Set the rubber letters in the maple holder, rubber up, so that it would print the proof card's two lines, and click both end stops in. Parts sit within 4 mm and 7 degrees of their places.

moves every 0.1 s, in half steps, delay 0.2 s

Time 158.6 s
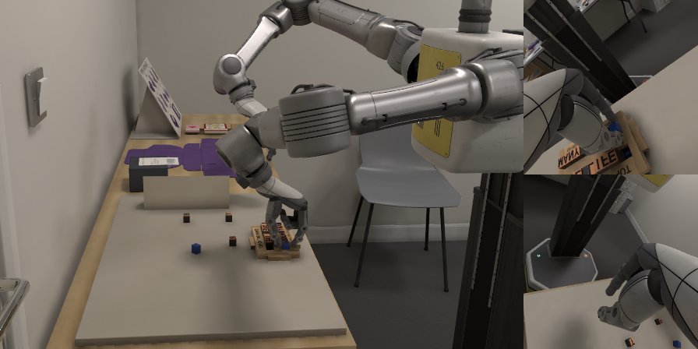C519 R503609620500600500578500438009t516533634i517569636m507548580r489544571e528515687 L517636542500600500401500489008t516467635i517432635m507453580r489456572e523554470

Lt501494500i500504500
Lt501494500i500505500
Lt500498499i500501500
L502500499t501494498i501505498m500500499r500500499
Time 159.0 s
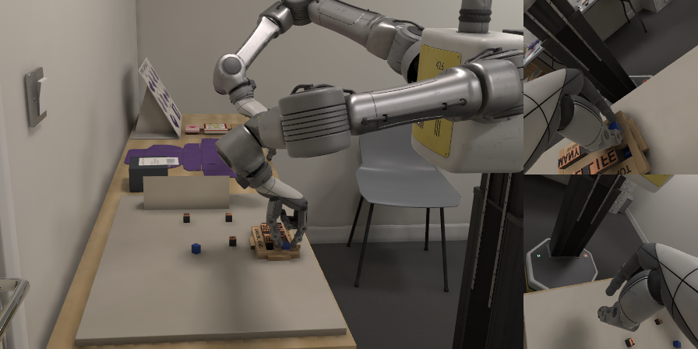C519 R503609620500600500578500438009t516533634i517569636m507548580r489544571e528515687 L517636542500600500401500489004t516464635i517434636m507453580r489456572e523554470

Lt501489497i501509497m500500496r500500497
Lt501487496i501511496
Lt501488496m500500497r500500497
L502496499t501488496m500500497r500500497
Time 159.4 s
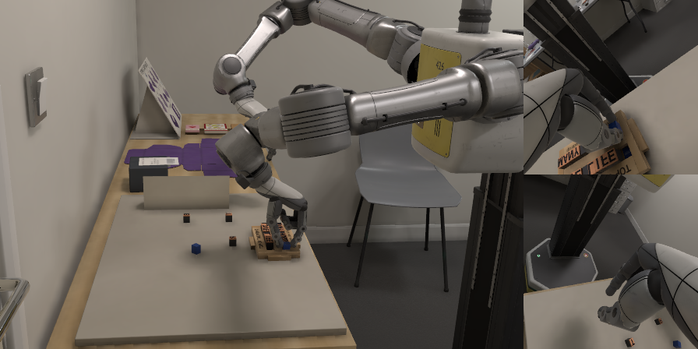C519 R503610620500600500578500438009t516533634i517569636m507548580r489544571e528515687 L517637542500600500401500489003t516462635i517435635m507452577r489456569e523554470

L502492499t501488496i502510497m500500497r500500497
L502492499t501488496m500500497r500500497
Lt501489497m500500497r500499497
Lt500489497m500500497r500499497
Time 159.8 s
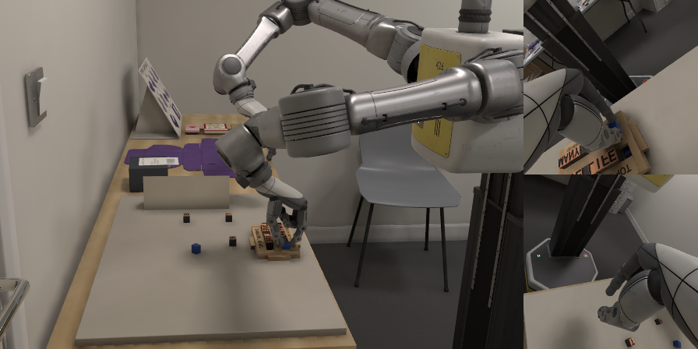C519 R503609620500600500578500438009t516533634i517569636m507548580r489544571e528515687 L517636542500600500401500489002t516462634i517435635m507452573r489456565e523553470

Lt500489497m500500497r500499497
Lt501489496m500500497
L502494499t501491497i501509497m500499497r500499498
L502484499t500492498i500507498
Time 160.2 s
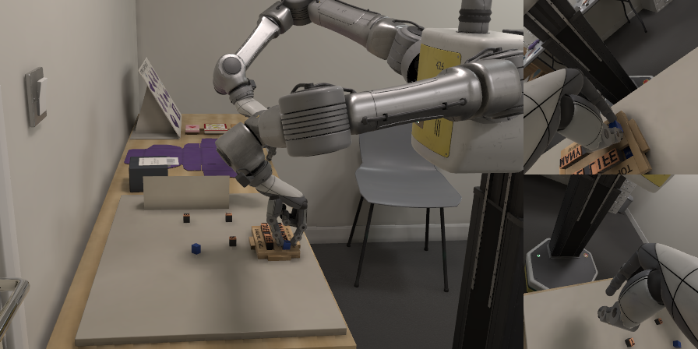C519 R503610620500600500578500438009t516533634i517569636m507548580r489544571e528515687 L517636542500600500401500489003t516462634i517435635m507452569r489455561e523553470

L502478499t500493498i500506498m499500500
L503474497t500494498m500501502r500500501
L503480497t500494499i501505499r500500502
L503490497t500495499m500500502r500500502
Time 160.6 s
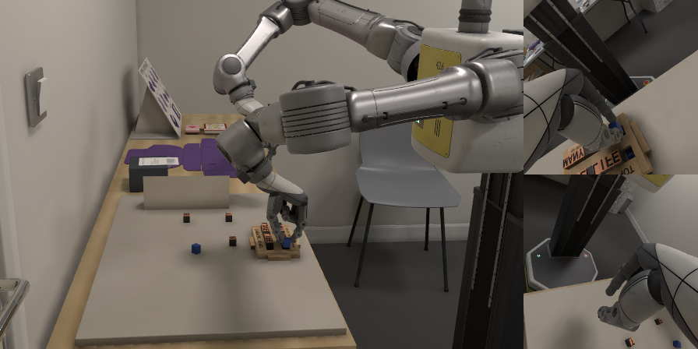C519 R503610620500600500578500438009t516533634i517569636m507548580r489544571e528515687 L517632542500600500401500489003t516463634i517435635m507452568r489454561e523551469

L503498497t500495499i501505499m500500502r500500502
Lt500495499m500500502
Lt500495499i500505499m500500502r500501502
Lt500495499
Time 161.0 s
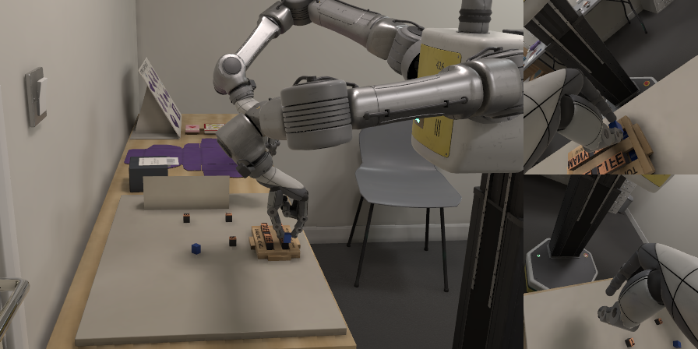C519 R503610620500600500578500438009t516533634i517569636m507548580r489544571e528515687 L517631542500600500401500489003t516463635i517434636m507452571r489454563e523551469

Lt500495498
L502504499t500496498m500500501
L500512498t500496498
L501518496t500496499
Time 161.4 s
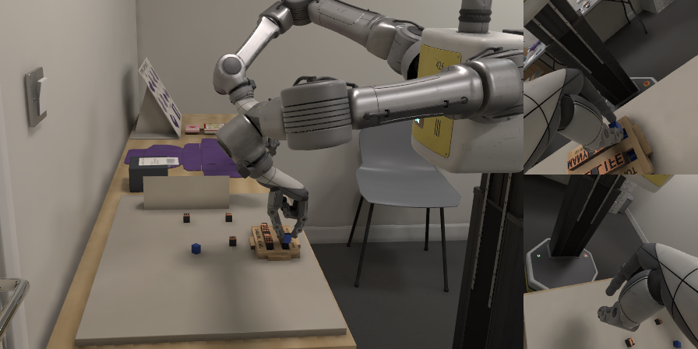C519 R503609620500600500578500438009t516533634i517569636m507548580r489544571e528515687 L517631542500600500401500489003t516463634i517434636m507452572r489455565e523551469

L500516498t500495499
L502512500
L501506502
L501504502t500495499m500500501r500500501
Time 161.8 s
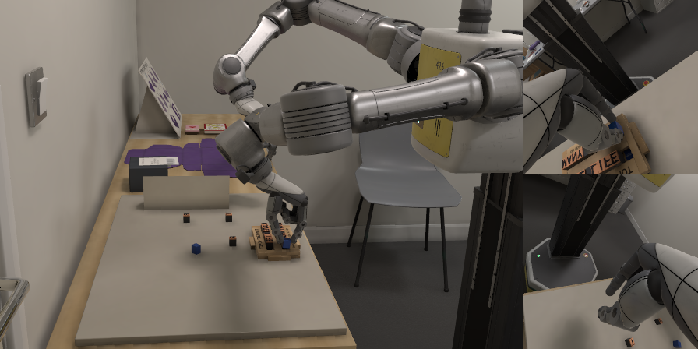C519 R503610620500600500578500438009t516533634i517569636m507548580r489544571e528515687 L516634542500600500401500489004t516463634i517434636m507452573r489455565e523553469

L501506502t500495499
L502508500t500496499
L502508499t500496499
L503506497t500495499
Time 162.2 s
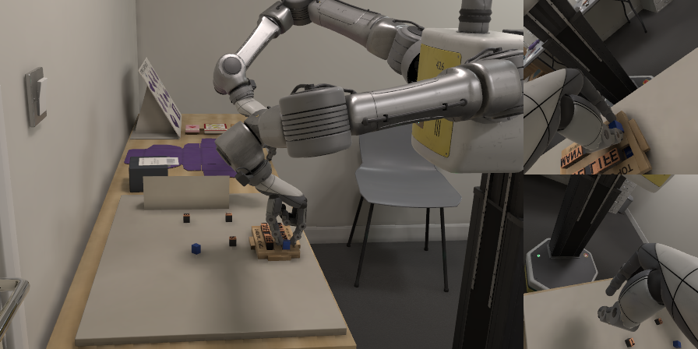C519 R503610620500600500578500438009t516533634i517569636m507548580r489544571e528515687 L516636543500600500401500489003t516463635i517434636m507452573r489455565e523554470

Lt500495499
Lt500495499
Lt500495499
Lt499496499
L502498499t499496499
L502488499t499496498
L502476499t499495498e498484501
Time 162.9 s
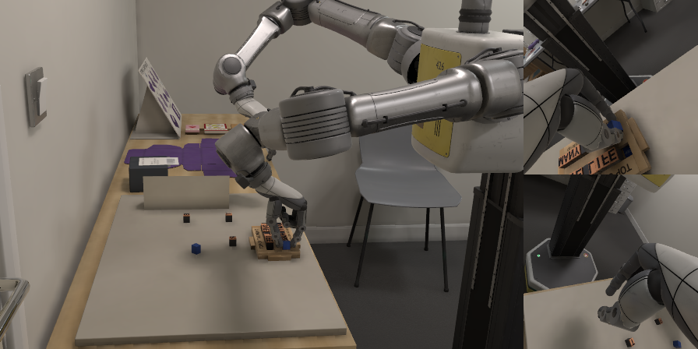C519 R503610620500600500578500438009t516533634i517569636m507548580r489544571e528515687 L516636543500600500401500489003t516463635i517435636m507452573r489455565e523555470

L502468499t499495499e499476498
L505472497t499496499
Lt499496499
L504494499t499495499
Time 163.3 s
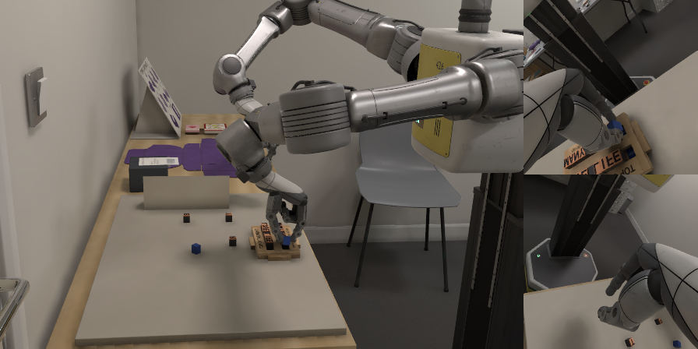C519 R503609620500600500578500438009t516533634i517569636m507548580r489544571e528515687 L516632543500600500401500489004t516463634i517434636m507452573r489455565e523551469

Lt499495499
Lt499495499
L502500499t499496499
Lt499496498
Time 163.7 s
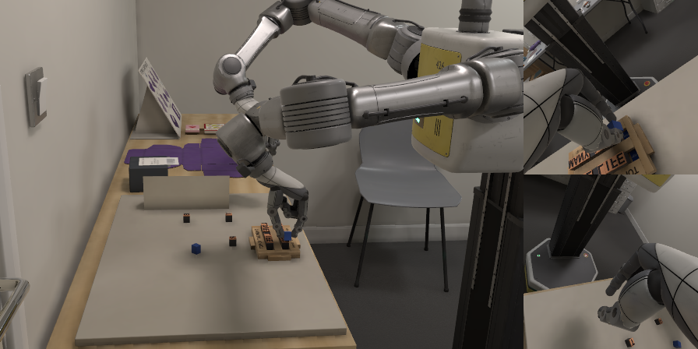C519 R503610620500600500578500438009t516533634i517569636m507548580r489544571e528515687 L517631543500600500401500489004t516463635i517434636m507452573r489455565e523550469

L502496499t499495498
L502490499t499495499
L503486497t499496499
L503488495502500500500t499496499
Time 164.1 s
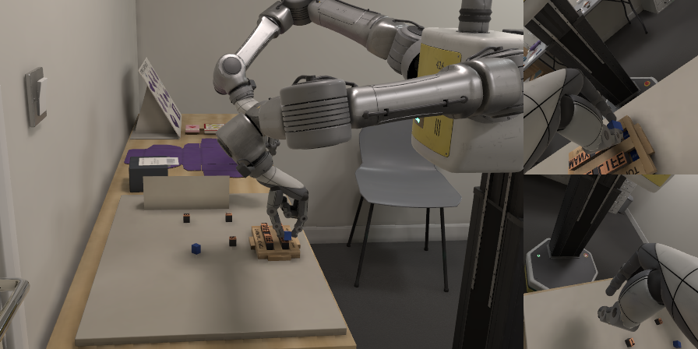C519 R503610620500600500578500438009t516533634i517569636m507548580r489544571e528515687 L517630543500600500401500489004t516463634i517434636m507452573r489455565e523550469

L505492481508500502500t499495499
L507496456518500502500t499495499
L511502431528500503500t499495499
L515512413534500502500t499496499e572514392
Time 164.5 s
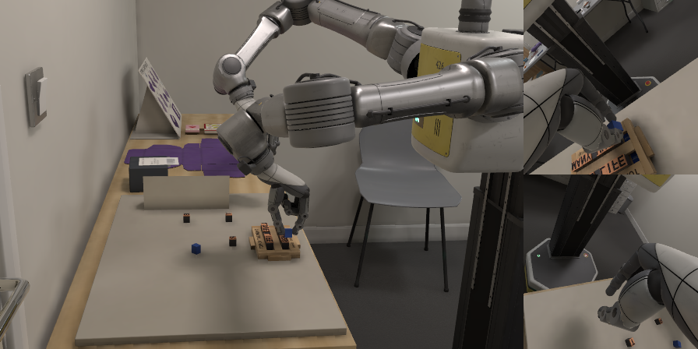C519 R503610620500600500578500438009t516533634i517569636m507548580r489544571e528515687 L517629539499600506401500489004t516463635i517434636m507452573r489455565e526550463

L514530419533500502500t499496499e567518412
L509548447522500501500t499496498
L504552474510500500500t499495498
L502542492504500501500t499495499
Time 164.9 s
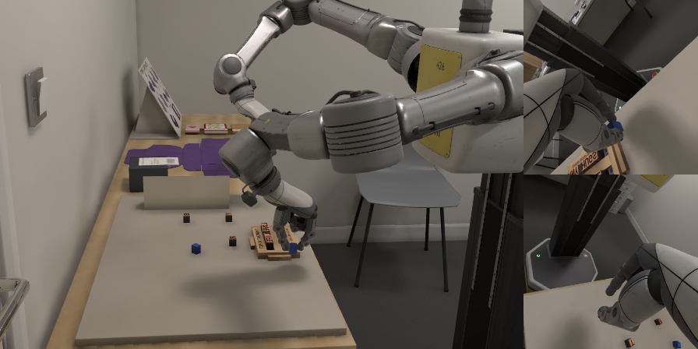C519 R503609619500600500578500438009t516533634i517569636m507548580r489544571e528515687 L520636524497596528401501489004t516463634i517434636m507452573r489455565e539554445

L502526500t499496499
L502516500t499496499
L502508499t499495499
Lt499495499
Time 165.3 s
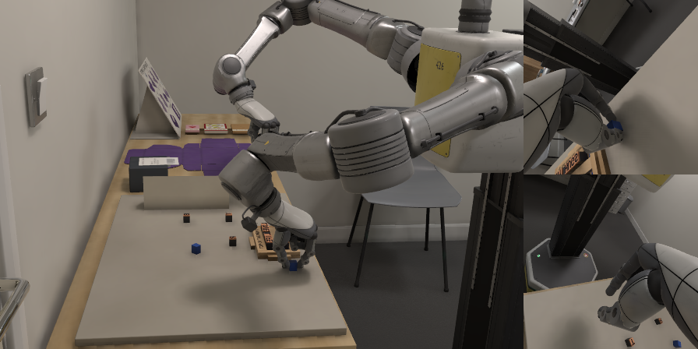C519 R503610620500600500578500438009t516533634i517569636m507548580r489544571e528515687 L520641524497596529401500489004t516463634i517435636m507452573r489455565e540558445

Lt499495499
Lt499495499
Lt499496499
Lt499496499
Lt499496499
Lt499498499i500502499
Lt500499500i500500501
Lt500501500i500499500
hold
